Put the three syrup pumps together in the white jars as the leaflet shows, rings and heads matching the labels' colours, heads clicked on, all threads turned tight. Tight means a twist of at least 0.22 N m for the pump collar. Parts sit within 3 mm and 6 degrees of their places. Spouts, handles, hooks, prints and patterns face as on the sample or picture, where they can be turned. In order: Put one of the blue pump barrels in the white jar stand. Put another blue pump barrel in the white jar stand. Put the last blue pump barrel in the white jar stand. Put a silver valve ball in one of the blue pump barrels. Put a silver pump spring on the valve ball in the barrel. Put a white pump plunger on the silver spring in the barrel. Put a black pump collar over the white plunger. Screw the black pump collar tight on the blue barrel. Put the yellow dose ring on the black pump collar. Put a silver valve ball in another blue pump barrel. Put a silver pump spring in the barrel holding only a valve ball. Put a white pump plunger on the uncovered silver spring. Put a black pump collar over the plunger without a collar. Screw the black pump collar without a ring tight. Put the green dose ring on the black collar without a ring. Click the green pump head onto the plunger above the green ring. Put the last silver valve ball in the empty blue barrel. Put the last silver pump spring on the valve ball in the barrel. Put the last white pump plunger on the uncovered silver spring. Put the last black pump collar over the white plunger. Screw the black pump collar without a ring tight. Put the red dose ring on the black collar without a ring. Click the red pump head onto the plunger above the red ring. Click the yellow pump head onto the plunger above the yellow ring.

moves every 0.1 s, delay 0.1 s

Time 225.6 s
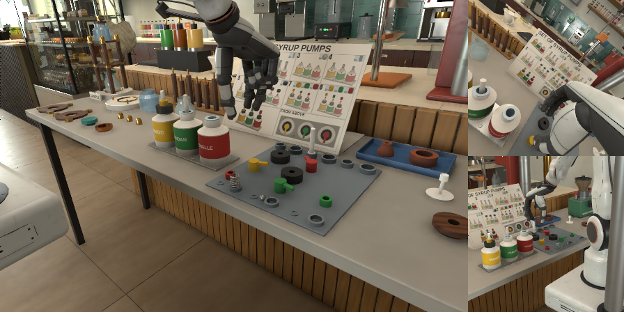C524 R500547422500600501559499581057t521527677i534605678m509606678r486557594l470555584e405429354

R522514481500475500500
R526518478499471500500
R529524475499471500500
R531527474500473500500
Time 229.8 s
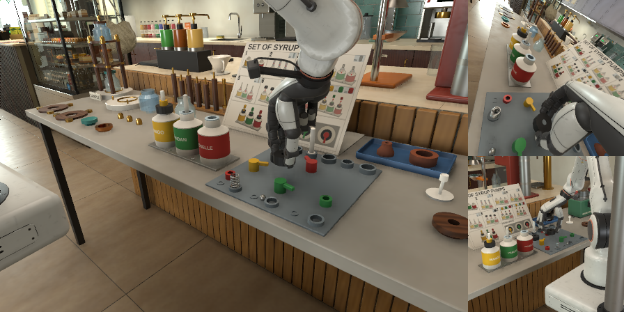C524 R520568407500600500485500599040t521535676i534596678m509597678r486558584l470557575e446450357

R469468525500484501500
R469473524500483501500
R471476523500482501500r500502499l500501499
R473478522500482501500
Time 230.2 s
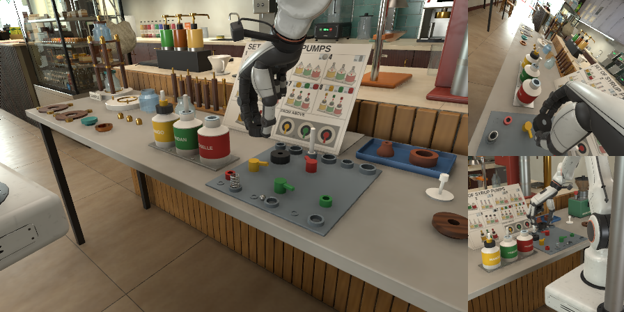C524 R507555417501600500462500592040t521535676i534596678m509597678r486559581l469558573e437444360

R474480521500482502500
R473481521500481502500r499502499
R473481521500482501500
R473482522500482501500
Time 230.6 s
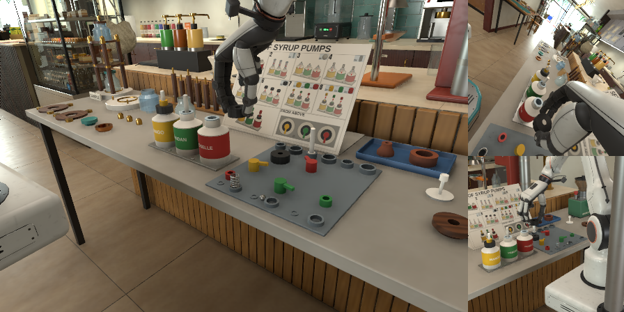C524 R497547425500600500441500581040t521535676i534596678m509597678r486561580l469559572e433442365

R471482523500482501500
R469483525500482501500
R466482527500483501500
R463482530500484501500
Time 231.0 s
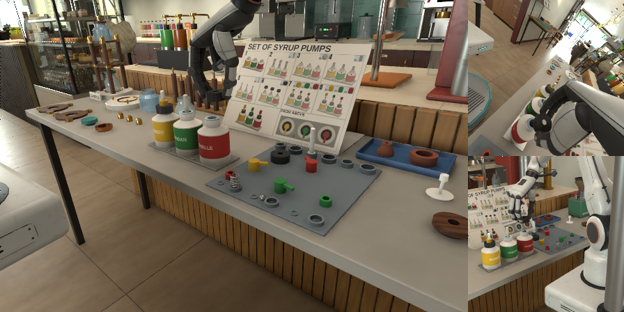C524 R483539436501600500420501559040t521535676i534596678m509597678r485561579l469559572e429441370

R461486531500487501500
R463493529500491501500
R471501522500495501500
R482508514
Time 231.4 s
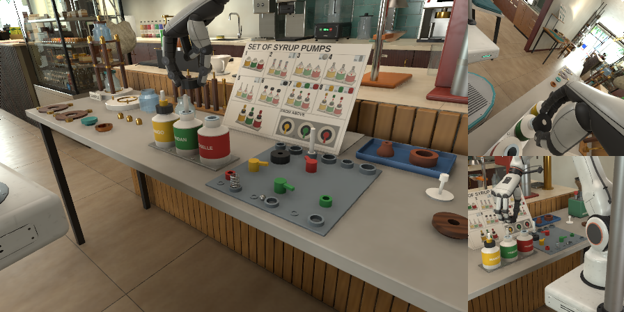C524 R468534447501600500411501545040t521535676i534596678m509597678r485561579l469559572e423440375

R493510505
R498505501
hold
hold
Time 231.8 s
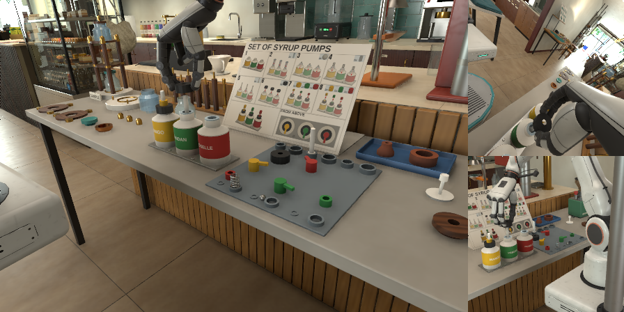C524 R463537451500600499410500544040t521535676i534596678m509597678r485561579l469559572e422440377

hold
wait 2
R500500498
hold
hold
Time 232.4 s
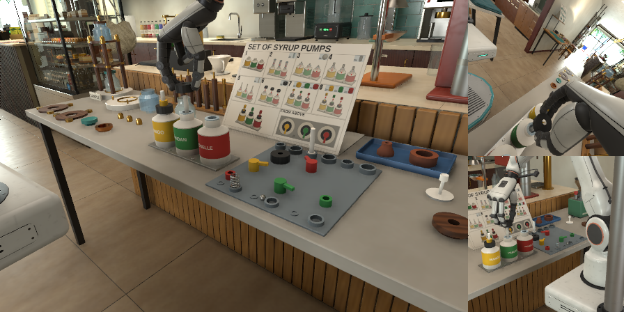C524 R464537450500600500410500544040t521535676i534596678m509597678r485561579l469559572e422440377

hold
R499500499500500501500
R499503499
R499505500
R499504499
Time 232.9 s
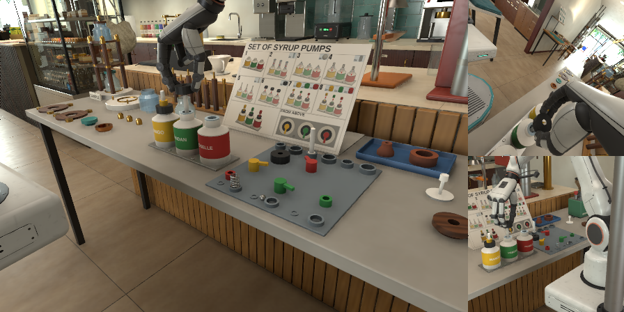C524 R464539450499600500410499544040t521535676i534596678m509597678r485561579l469559572e422440377

R499504499
R499504499
R499505499
R500504499
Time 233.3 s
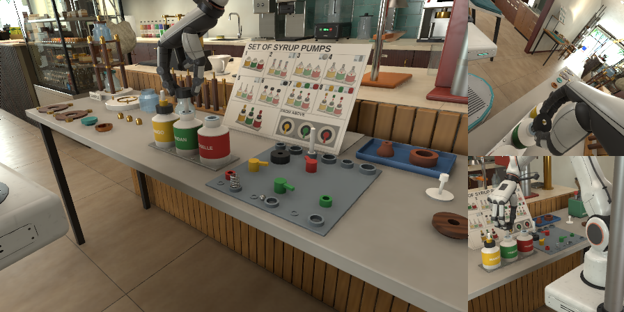C524 R463541450499600500410499544040t521535676i534596678m509597678r485561579l469559572e423441377

R500504499
R500504500
R499505500
R499505499
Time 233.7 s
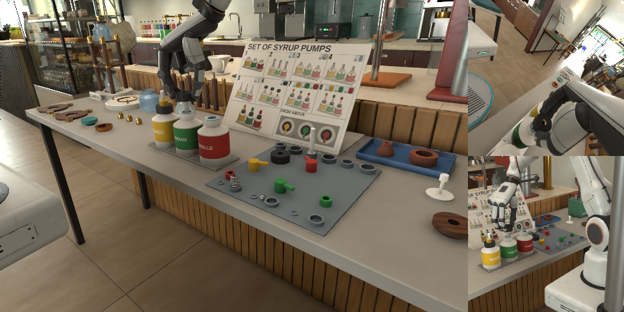C524 R463543451499600500410499544040t521535676i534596678m509597678r485561579l469559572e424441378

R500505499
R500504499
R499504499
R499505499
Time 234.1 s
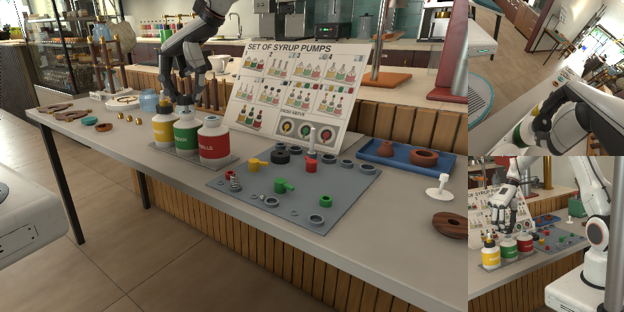C524 R463546451499600500410499544040t521535676i534596678m509597678r485561579l469559572e424442378

R499505499
R499505499
R499504499501500500500
R499504499t502514497
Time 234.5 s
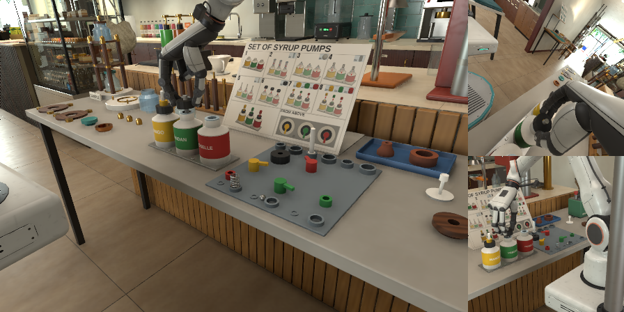C524 R463548450499600500410499544040t521535676i534596678m509597678r485561579l469559572e425442379

R500504499
R500505499
R499505499
R499504499
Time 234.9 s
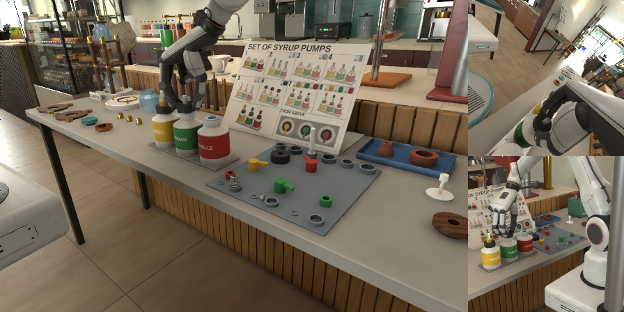C524 R463550450499600500410499544040t522535676i534596678m509597678r485561579l469559572e425443379

R499504500
R500504500
R499503499
hold
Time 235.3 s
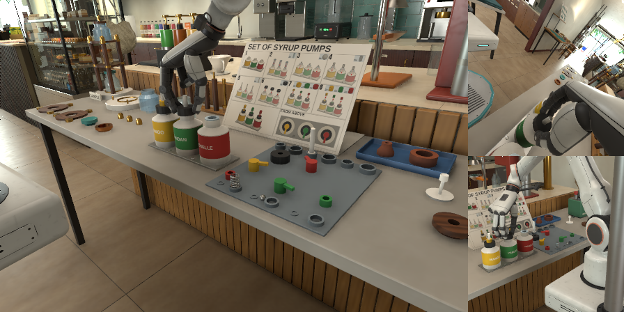C524 R463553451499600500410499544040t522535676i534596678m509597678r485561579l469559572e426443380

hold
R500500498499513500500
R500500498499527499500
R500500498500540498500
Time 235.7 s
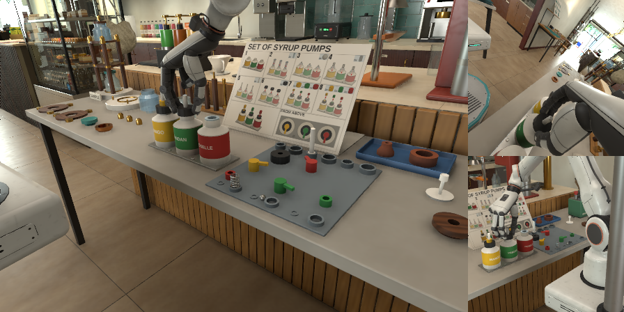C524 R463553451498600500417499555040t522535676i534596678m509596678r485561579l469559572e425442379

R500500497500548499500
R500500497500551499500
R499500497500550498500
R499500497501542498500
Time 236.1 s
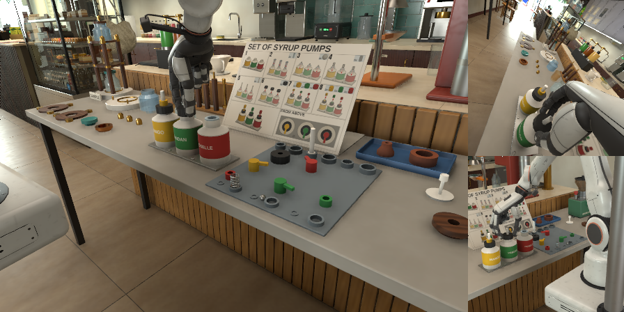C524 R463553451498600499473500596040t522535676i534596678m509597678r485561579l469559572e413433367

R499500497501533498500
R499500497500529498500
R498500498499526499500
R498500498499518499500
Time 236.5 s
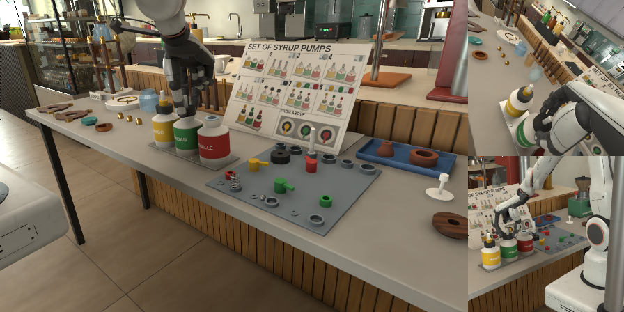C524 R463553450499600500523500597040t522535676i534596678m509597678r485561579l469559572e401429359

R499500498499512499500
R499500498500510499500
R499500498500509499500
R499500498499509500500
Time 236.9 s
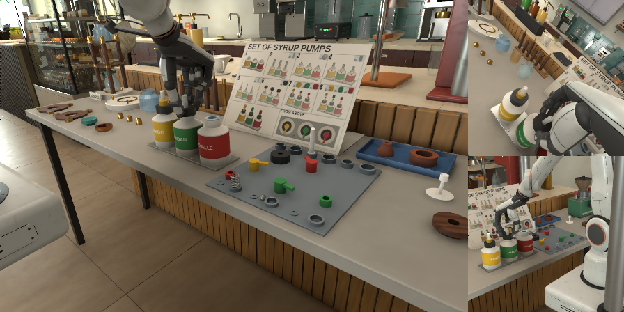C524 R463553450499600501540500592040t522535676i534596678m509597678r485561579l469559572e397428357

R499500498499509500500
R499500498499510500500
R499501498499510500500
R499501498500509500500
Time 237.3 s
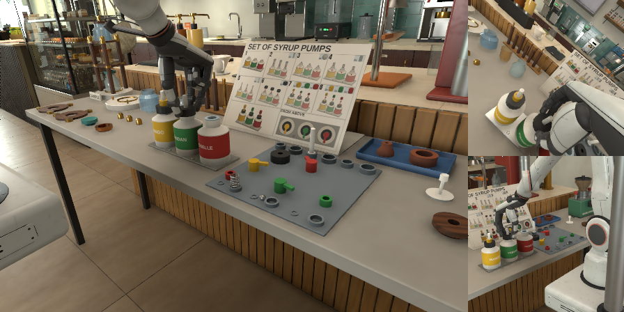C524 R463553450500600500554500584040t522535676i534596678m509597678r485561579l469559572e395428356

R498500498500509500500
R498500498499510500500
R498500498499510500500
R498500498499510500500
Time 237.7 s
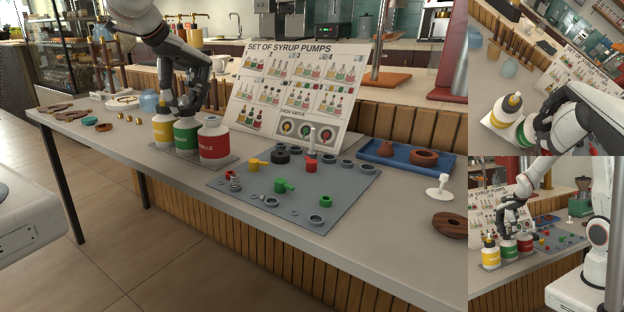C524 R463553450500600501564500577040t521535676i534597678m509597678r485561579l469559572e394427356

R499500498499510500500
R499500499499510500500
R498500499500511500500
R498500499500511500500
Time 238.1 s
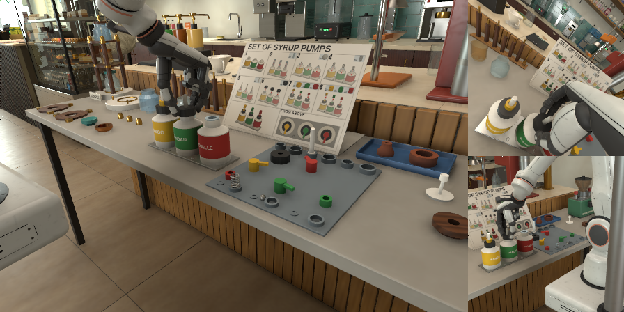C524 R463553450500600500575500566040t521535676i534597678m509597678r485561579l469559572e394427356

R499500499499510500500
R499500499499510500500
R499500499500510500500
R499500499500513501500
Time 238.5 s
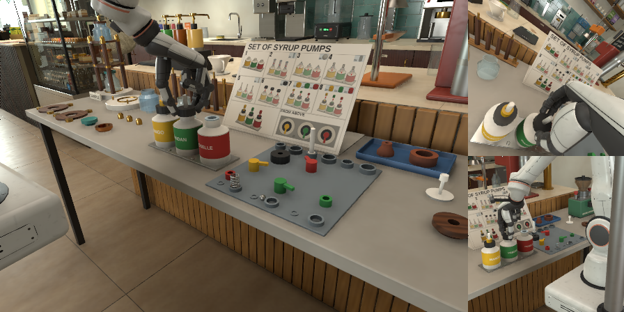C524 R463553450500600500586500552040t521535676i534597678m509597678r485561579l469559572e393427357

R498500499499526501500
R499501500499540500500
R499501500499548500500
R499500501499550500500
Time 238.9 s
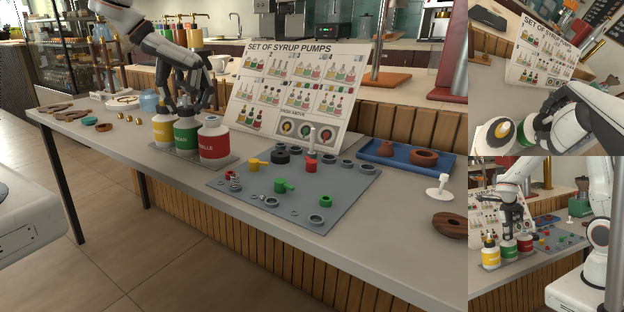C524 R463553450500600501600500509040t522535676i534597678m509597678r485561579l469559572e395429363

R499500501499551500500
R499500501499551500500
R500500501500553501500
R500500501500553501500
